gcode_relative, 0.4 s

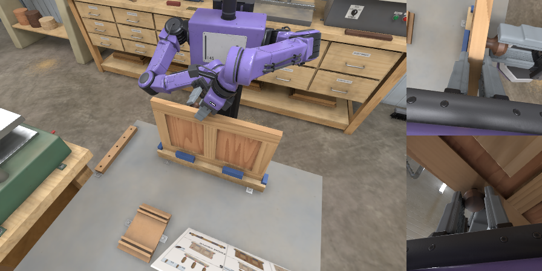R 554 -20 295, 99 -13 0, 7 59 -81, 32. L 596 12 310, -6 -47 -88, -99 13 0, 20. Base. Camera 1030 128 752, -61 -16 -78, -24 97 -1

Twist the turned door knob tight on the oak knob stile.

T1 G91 G1 X0.1 Y0.0 Z0.3 A0.3 B-0.1 C-0.1 S0.0
T2 G91 G1 X0.4 Y0.4 Z-0.1 A0.0 B0.0 C0.0 S0.3
